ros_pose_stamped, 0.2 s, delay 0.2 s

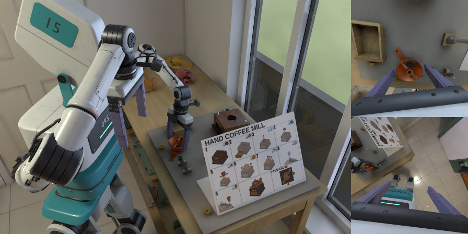R 294 -83 484, 0 0 -100, 0 -100 0, 128. L 283 337 62, -10 -14 -99, 81 -59 0, 103. Base. Camera 615 -675 1001, -25 76 -60, 96 28 -4
right_pose: {position: {x: 0.2937, y: -0.0829, z: 0.4836}, orientation: {x: -1.000, y: 0.000, z: 0.000, w: 0.000}}
right_gripper: {position: 0.1280}
left_pose: {position: {x: 0.2830, y: 0.3366, z: 0.0620}, orientation: {x: 0.889, y: 0.450, z: -0.076, w: 0.041}}
left_gripper: {position: 0.1035}
base: {forward: 0.0000, left: 0.0000, turn_left: 0.000}

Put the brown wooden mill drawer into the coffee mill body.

right_pose: {position: {x: 0.2937, y: -0.0828, z: 0.4836}, orientation: {x: -1.000, y: 0.000, z: 0.000, w: 0.000}}
left_pose: {position: {x: 0.2825, y: 0.3384, z: 0.1152}, orientation: {x: 0.901, y: 0.425, z: -0.078, w: 0.039}}
